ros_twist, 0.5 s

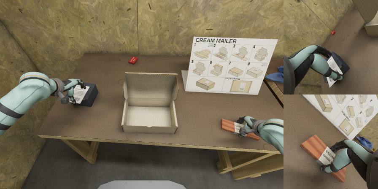R 402 -470 793, 0 0 -100, 94 -35 0, 52, tips 13 7 104, 18 71 105, 4 72 105. L 510 287 921, 10 -3 -99, -96 26 -10, 70, tips 13 2 105, 18 -80 106, 3 -80 106. Base. Head 0 45. Camera 123 0 1392, 63 0 -77, 0 -100 0

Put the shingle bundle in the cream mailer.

right_twist: {linear: {x: 0.010, y: 0.108, z: 0.079}, angular: {x: 0.02, y: 0.00, z: 0.00}}
right_gripper: {position: 0.035}
right_thumb: {thumb_x: 0.001, thumb_y: 0.018, thumb_z: -0.004}
right_index: {index_x: 0.000, index_y: -0.014, index_z: -0.002}
right_middle: {middle_x: 0.000, middle_y: -0.010, middle_z: -0.002}
left_twist: {linear: {x: 0.000, y: 0.000, z: 0.000}, angular: {x: 0.00, y: 0.00, z: 0.00}}
left_gripper: {position: 0.070}
left_thumb: {thumb_x: 0.000, thumb_y: 0.000, thumb_z: 0.000}
left_index: {index_x: 0.000, index_y: 0.000, index_z: 0.000}
left_middle: {middle_x: 0.000, middle_y: 0.000, middle_z: 0.000}
cmd_vel: {linear: {x: 0.000, y: 0.000}, angular: {z: 0.000}}
head: {pan: 0.00, tilt: 0.00}
